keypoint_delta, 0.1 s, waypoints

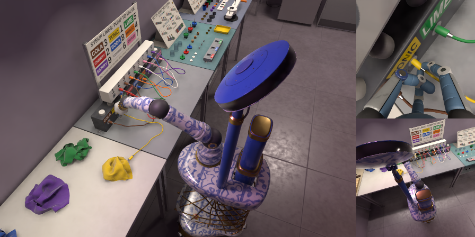R -412 1245 1198, -40 79 46, 82 54 -21, 31, tips 0 28 101, 9 18 148, -11 19 147. Base. Camera 2169, -1 74 67, 100 1 0

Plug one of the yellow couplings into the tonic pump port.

R514509495514509496480487506t500500499i493487496m508487495 B500500500
